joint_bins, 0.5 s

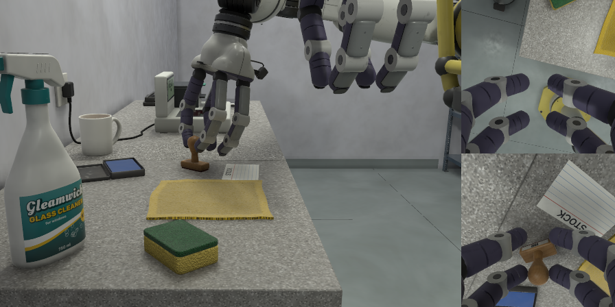R joints 102 25 -97 102 89 -76 -43, 716 -49 60, 22 13 -97, -50 87 0, 29, tips 29 -27 235, 29 28 234, -29 28 234, -29 -28 235. L joints -14 137 27 117 -47 76 -39, 523 427 251, 0 0 -100, 21 -98 0, 24, tips 29 25 235, 29 -25 235, -29 -25 235, -29 25 235. Torso joints 568. Camera 677 996 291, -1 -97 -24, -100 1 0

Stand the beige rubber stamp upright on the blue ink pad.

128 128 128 128 128 128 128 15 128 134 128 128 122 128 128 129 128 128 127 128 128 128 128 128 128 128 128 30 128 128 128 128 128 128 128 128 128 128 128 128 128
